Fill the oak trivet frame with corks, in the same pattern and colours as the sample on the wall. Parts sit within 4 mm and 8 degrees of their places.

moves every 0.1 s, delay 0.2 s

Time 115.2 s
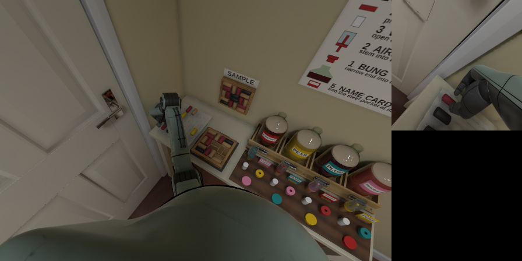C555 R453689396516598509418508556010t519536649i521577650m508552590r487549580e491652297 E521555

hold
R501507499
R501514499
R500514500
R500510500
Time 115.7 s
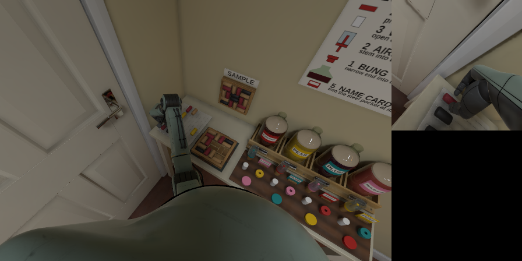C555 R454691395516598509418508556010t519536649i521577650m508552590r487549580e491652296 E521555

hold
R500501500
hold
hold
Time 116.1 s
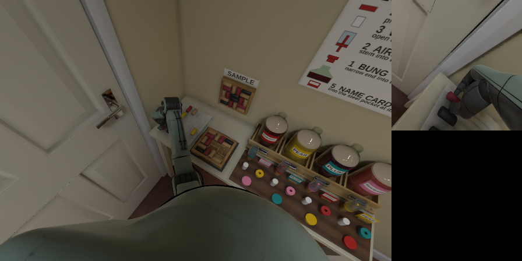C555 R454694395516598509418508556010t519536649i521577650m508552590r487549580e491653295 E521555

R500501500t500502500i500498500
Rt500505500i501494500
R500501499500499500500t500502500i500498500
Rt501505498i501495498m500500499r500500499
